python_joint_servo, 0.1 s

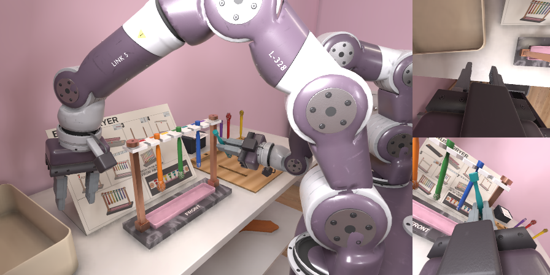R joints -38 1 62 114 28 -88 -42, 446 -18 190, 98 18 1, 13 -75 65, 11. L joints 29 16 14 91 1 44 -39, 468 411 204, 24 12 -96, -16 -97 -16, 42. Torso joints 634. Base. Camera -13 567 486, 63 -70 -35, -75 -67 -1
right.servo_j([-0.665, 0.024, 1.077, 1.986, 0.485, -1.533, -0.734])
right.gripper.move(0.011)
left.servo_j([0.503, 0.279, 0.246, 1.587, 0.013, 0.760, -0.688])
left.gripper.move(0.042)
torso.move(0.634)
base.move(0.000, 0.000, 0.000)

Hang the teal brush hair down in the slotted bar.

right.servo_j([-0.896, 0.080, 1.046, 1.829, 0.818, -1.452, -0.465])
right.gripper.move(0.000)
left.servo_j([0.503, 0.279, 0.246, 1.587, 0.014, 0.760, -0.689])
